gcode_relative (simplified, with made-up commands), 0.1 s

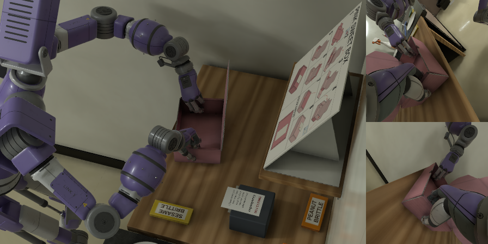R 553 -88 878, 40 -12 -91, 29 96 0, 34, tips 15 36 124, 24 86 125, 7 83 125, -10 40 66. L 605 138 874, 46 6 -89, 14 98 14, 3, tips 15 -46 123, 22 -64 124, 5 -64 123, -10 -44 56. Base. Camera 418 -1266 2304, 6 68 -73, 99 -13 -4

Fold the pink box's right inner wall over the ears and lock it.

T1 G91 G1 X0.0 Y0.0 Z0.0 A0.0 B0.0 C0.0 S0.0
T1 M100 (thumb) 2.0 15.4 -8.5
T1 M100 (index) -1.0 -8.6 -1.0
T1 M100 (middle) -0.5 -8.2 -2.1
T1 M100 (ring) 0.0 0.0 -1.0
T2 G91 G1 X0.0 Y0.0 Z0.0 A0.0 B0.0 C0.0 S0.1
